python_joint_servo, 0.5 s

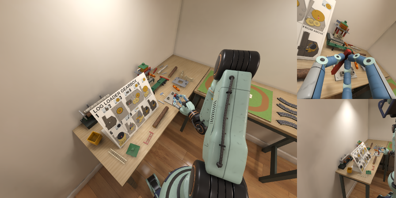R joints 49 48 137 132 96 -96, 416 -239 149, 100 -2 -8, -2 -100 4, 7, tips 0 -14 145, 8 7 145, -7 7 145. Torso joints 289. Base. Camera 41 173 719, 59 -31 -74, -46 -89 0
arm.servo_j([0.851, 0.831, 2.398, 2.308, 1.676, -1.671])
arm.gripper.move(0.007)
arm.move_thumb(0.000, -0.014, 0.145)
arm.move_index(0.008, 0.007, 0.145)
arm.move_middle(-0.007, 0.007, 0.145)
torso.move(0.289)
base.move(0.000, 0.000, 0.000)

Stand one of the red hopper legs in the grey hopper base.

arm.servo_j([0.856, 0.831, 2.406, 2.302, 1.684, -1.680])
arm.gripper.move(0.000)
arm.move_thumb(0.000, -0.011, 0.144)
arm.move_index(0.007, 0.004, 0.144)
arm.move_middle(-0.005, 0.003, 0.143)
base.move(0.094, -0.044, 0.002)
